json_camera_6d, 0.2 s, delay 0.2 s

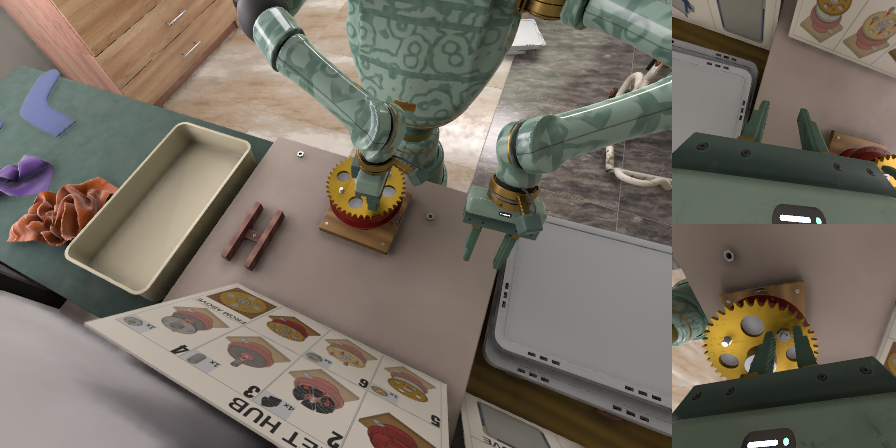R 83 -53 719, 9 49 87, -34 83 -44, 25. L 259 58 596, -7 80 59, -93 -26 24, 40. Base. Camera 755, -9 -49 -87
{"right": {"position": [0.083, -0.053, 0.719], "rotation": [0.935, 0.262, -0.240, -0.345, 0.832, -0.435], "gripper": 0.025}, "left": {"position": [0.259, 0.058, 0.596], "rotation": [-0.352, 0.537, -0.767, -0.933, -0.263, 0.244], "gripper": 0.040}, "base": [0.000, 0.000, 0.000]}

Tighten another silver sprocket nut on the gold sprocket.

{"right": {"position": [0.083, -0.053, 0.719], "rotation": [0.857, -0.482, 0.183, 0.507, 0.726, -0.464], "gripper": 0.025}, "left": {"position": [0.259, 0.058, 0.596], "rotation": [-0.352, 0.537, -0.767, -0.933, -0.263, 0.244], "gripper": 0.040}, "base": [0.000, 0.000, 0.000]}
